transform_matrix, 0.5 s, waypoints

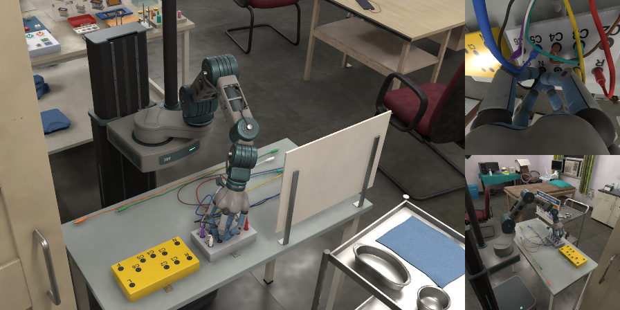R 593 -91 72, 11 -32 -94, 85 51 -8, 13, tips 0 -22 156, 7 0 154, 0 10 158, -8 0 156. Base. Camera 1521 -892 1289, -60 53 -60, 63 77 5
matrix: -0.508 0.855 0.108 0.593 0.796 0.514 -0.319 -0.091 -0.329 -0.076 -0.941 0.072; gripper: 0.013; thumb: 0.000 -0.022 0.156; index: 0.007 0.000 0.154; middle: 0.000 0.010 0.158; ring: -0.008 0.000 0.156
base: 0.000 0.000 0.000

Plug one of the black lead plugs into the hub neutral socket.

matrix: -0.512 0.853 0.104 0.592 0.797 0.517 -0.313 -0.089 -0.320 -0.077 -0.944 0.056; gripper: 0.000; thumb: 0.000 0.005 0.140; index: -0.026 0.000 0.126; middle: 0.000 -0.032 0.122; ring: 0.029 0.000 0.124
